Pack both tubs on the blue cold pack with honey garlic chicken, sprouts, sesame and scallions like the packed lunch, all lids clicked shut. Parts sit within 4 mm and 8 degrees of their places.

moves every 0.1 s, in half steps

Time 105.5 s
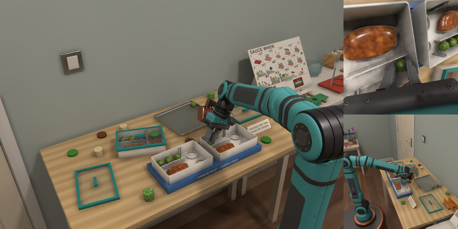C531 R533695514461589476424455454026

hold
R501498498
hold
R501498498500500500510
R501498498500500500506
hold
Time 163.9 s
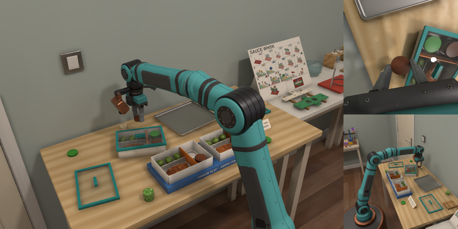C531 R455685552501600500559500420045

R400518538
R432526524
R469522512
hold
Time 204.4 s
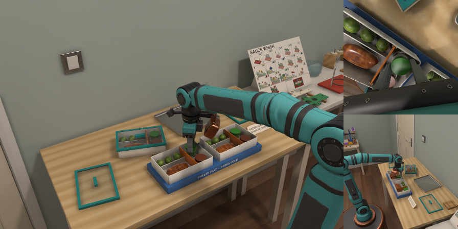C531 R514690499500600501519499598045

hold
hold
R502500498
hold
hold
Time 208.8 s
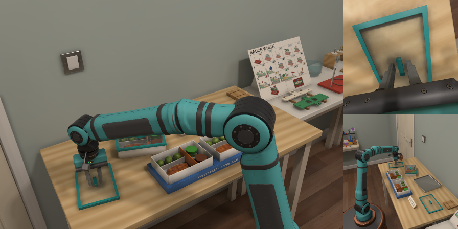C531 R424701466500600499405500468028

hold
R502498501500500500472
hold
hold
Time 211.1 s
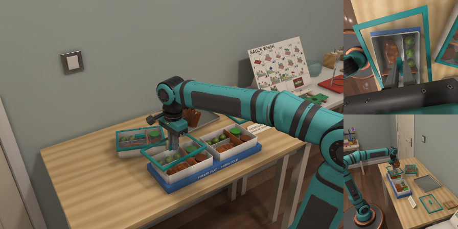C531 R499676483498600499440499580011

R543512509500520497500
hold
R504500500501502498500
hold
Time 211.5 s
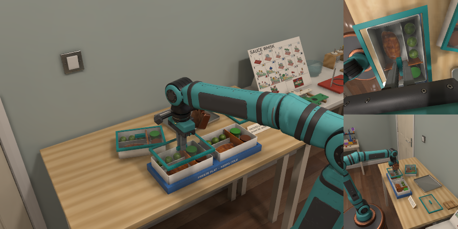C531 R505677484499600499448500585011

hold
R501516498
R499534497502500501500
R499546497
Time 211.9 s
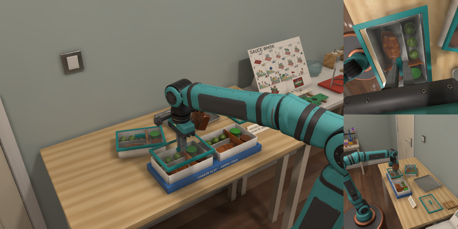C531 R505680484500600500448500585011

R499540497
R501534498
R501532498
R501534498
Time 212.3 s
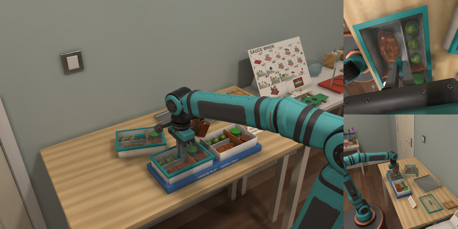C531 R505686484500600500448499585011

R501538498
R501540498
hold
hold
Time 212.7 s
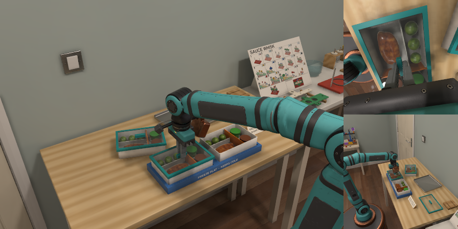C531 R505686484499600501448499585011

R501526498
R501512498
R501498498
R501486498
R501484498
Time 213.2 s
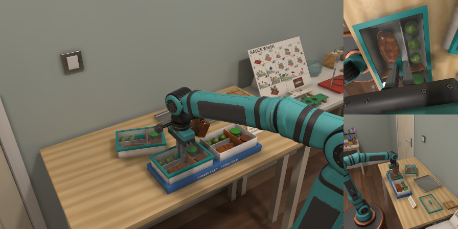C531 R504686484499600500448499585011

hold
hold
hold
hold
R501500498
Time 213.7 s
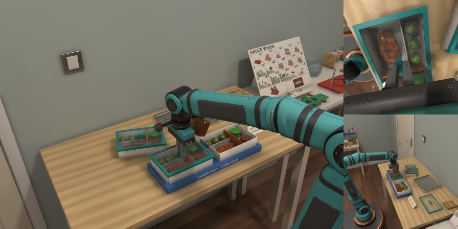C531 R504685484499600500448499585011

R501504498
R501506498
R503502499500500500513
hold
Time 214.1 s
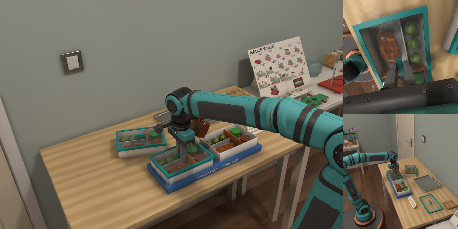C531 R505686484499600500448499585024

hold
hold
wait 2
R501472498
R503450502
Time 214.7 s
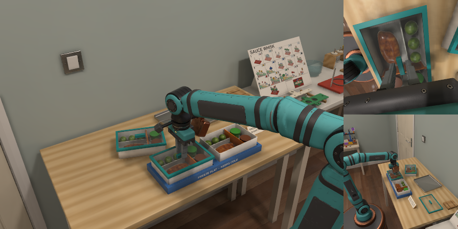C531 R505684484500600500448499585024

R518442520
R538456545500500500504
R564480579
R584496605
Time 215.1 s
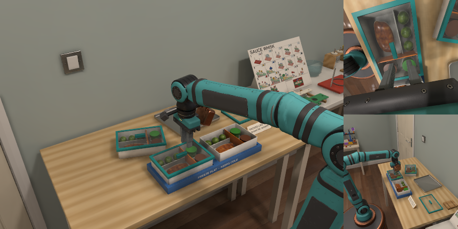C531 R511678493499600500448500585028

R596506622
R602508628
R604510629
R604510629
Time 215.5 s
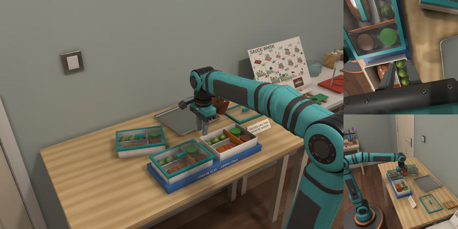C531 R528679514499600500448500585028

R604510629
R604510629
R603510631
R603510631
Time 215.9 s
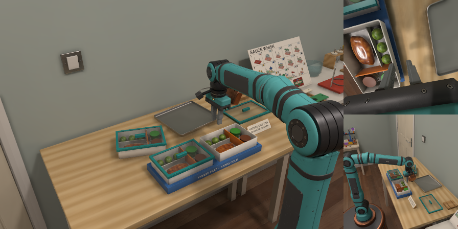C531 R546681537499600500448500585028

R603510631
R604508629
R602508628
R602508628
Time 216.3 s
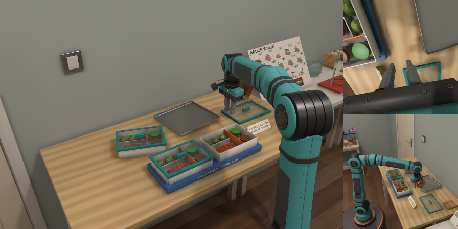C531 R561683556499600500448500585028

R601510630502502497500
R601510630
R599514626
R592522618501500498500
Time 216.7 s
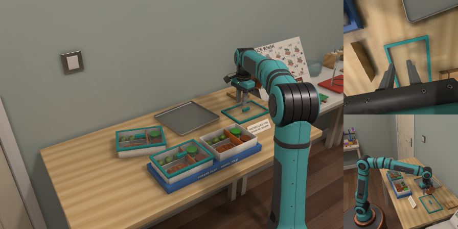C531 R580685581499600500449500586028

R570534589
R545544557
R521532524
R507516509
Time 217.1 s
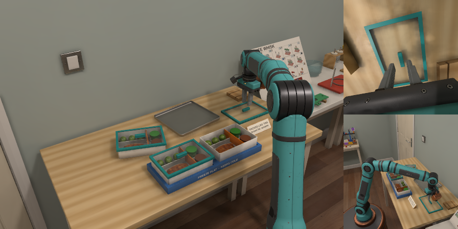C531 R588692591500600500449500586028

hold
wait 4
R498496496
hold
hold
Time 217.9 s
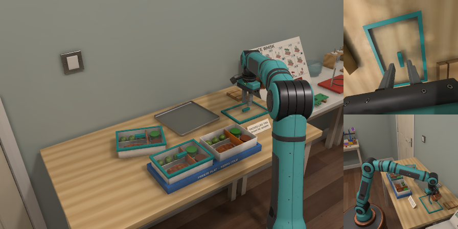C531 R588692592500600500449500586028

R498496496
hold
hold
R499524497
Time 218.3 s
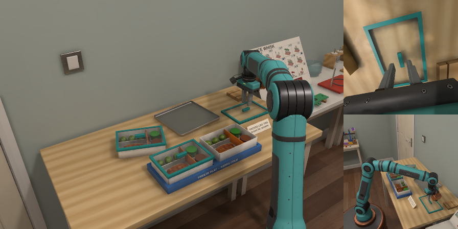C531 R588692591500600500449500586028

R499550497
R499558497
R498542499
R499518497
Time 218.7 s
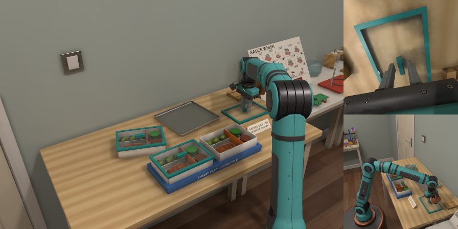C531 R588701592500600500449500586028

hold
hold
hold
hold
R500496500500500500472
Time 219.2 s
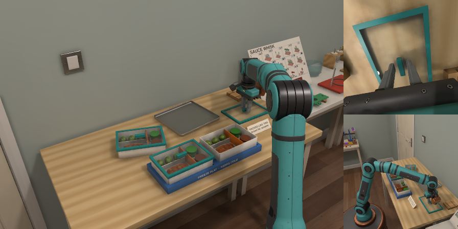C531 R588702591500600500449500586028

hold
hold
hold
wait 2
R498468492
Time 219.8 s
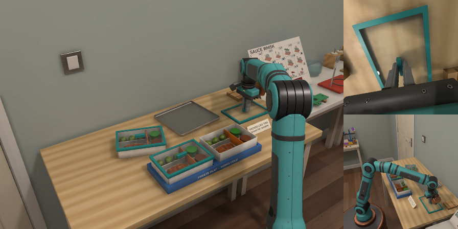C531 R588701592500600500449500586011

R494438483
R480404455
R465392423
R449398390
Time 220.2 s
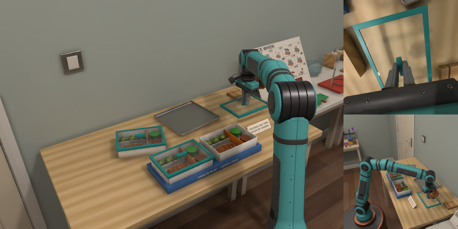C531 R584687584500600500449500586011

R442418367
R438444355
R434460350
R433474348
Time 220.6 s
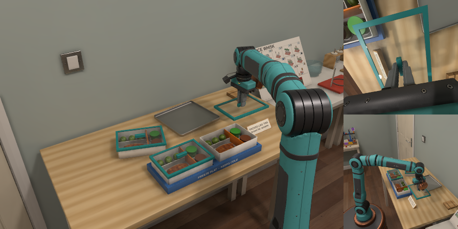C531 R574677559500600501449500586011

R432482345
R432490345499498502500
R432492345
R433496348
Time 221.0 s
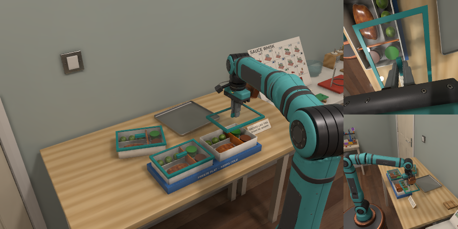C531 R562675533500600501448499585011

R438500357
R450508387
R465514423
R482512461
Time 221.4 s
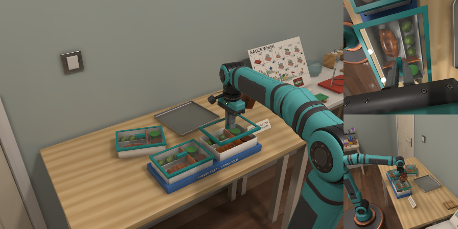C531 R554677515500600500448500585011

R493506481
hold
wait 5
R503498499
hold
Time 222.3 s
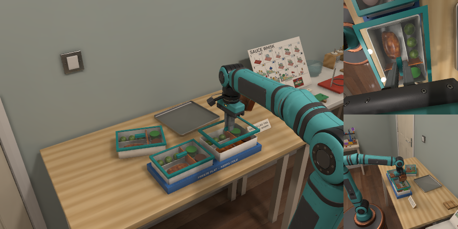C531 R553677514500600500448500585011

hold
hold
R498518499
R498536499501498498500
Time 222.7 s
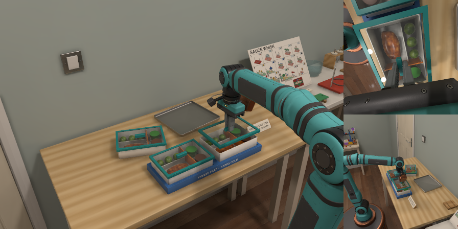C531 R553679514500600500448500585011

R498546499
R499540497
R499534497
R499532497
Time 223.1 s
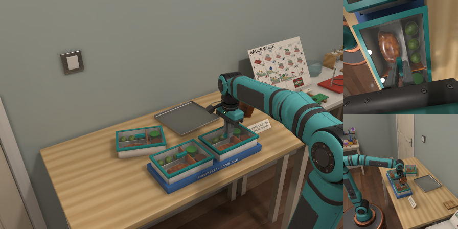C531 R553686514500600500447500585011

R501534498
R501540498
R501540498
R499540497
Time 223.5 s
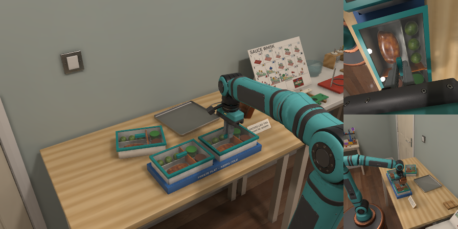C531 R553686514500600501447499585011

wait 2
R499526497
R499510497
R499498497
R499486497
